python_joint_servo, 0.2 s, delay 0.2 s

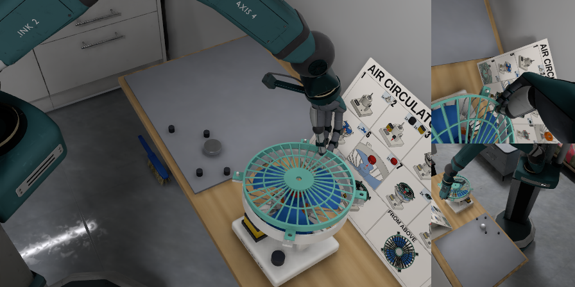R joints 54 47 87 24 -46, 406 -502 206, -40 -18 -90, 90 -26 -35, 0, tips 13 39 124, 21 53 125, 4 54 126. Torso joints 769. Base. Camera -249 -594 926, 59 30 -75, 45 -89 -1
arm.servo_j([0.944, 0.821, 1.521, 0.419, -0.807])
arm.gripper.move(0.000)
arm.move_thumb(0.013, 0.039, 0.124)
arm.move_index(0.021, 0.053, 0.125)
arm.move_middle(0.004, 0.054, 0.126)
torso.move(0.769)
base.move(0.000, 0.000, 0.000)

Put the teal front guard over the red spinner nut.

arm.servo_j([0.944, 0.830, 1.518, 0.413, -0.808])
arm.move_thumb(0.014, 0.048, 0.122)
arm.move_index(0.021, 0.050, 0.124)
arm.move_middle(0.004, 0.050, 0.123)
